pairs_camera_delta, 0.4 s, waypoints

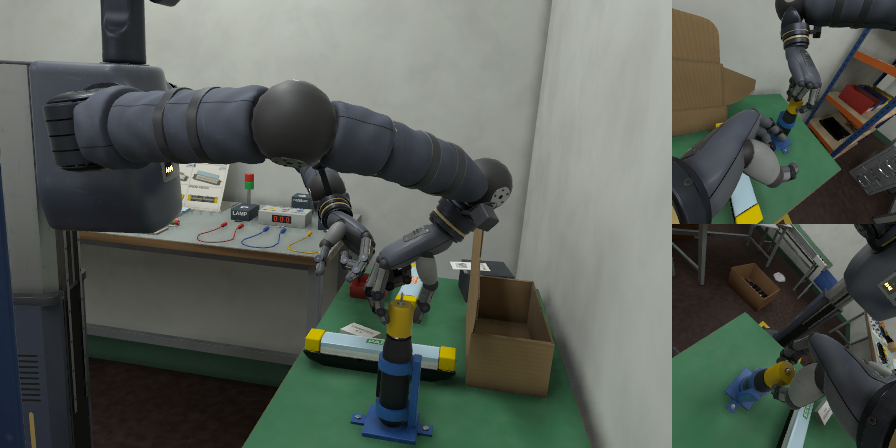R 95 131 858, -5 97 24, -100 -6 2, 29, tips 14 24 124, 24 69 125, 6 68 125, -10 42 56, -22 42 51. L 0 80 991, -38 72 -58, -90 -15 40, 24, tips 15 -20 124, 15 -74 126, 6 -43 74, -10 -40 66, -21 -39 59. Base. Camera 516, 5 -97 -24

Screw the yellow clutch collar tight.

R: position x=-1 y=-1 z=-1 rotation rx=-2.4 ry=+53.6 rz=+13.2 grip=-15 thumb thumb_x=+4 thumb_y=+25 thumb_z=-8 index index_x=-3 index_y=-12 index_z=-3 middle middle_x=+0 middle_y=-10 middle_z=-4 ring ring_x=+0 ring_y=+0 ring_z=+0 little little_x=+1 little_y=+0 little_z=+0 | L: position x=-1 y=+0 z=-1 rotation rx=+0.1 ry=+0.0 rz=+0.0 grip=+1 thumb thumb_x=+0 thumb_y=+0 thumb_z=+0 index index_x=+0 index_y=+0 index_z=+0 middle middle_x=+0 middle_y=+0 middle_z=+1 ring ring_x=+0 ring_y=+0 ring_z=+0 little little_x=+0 little_y=+0 little_z=+0 | base forward=+0 left=+0 turn_left=+0.0
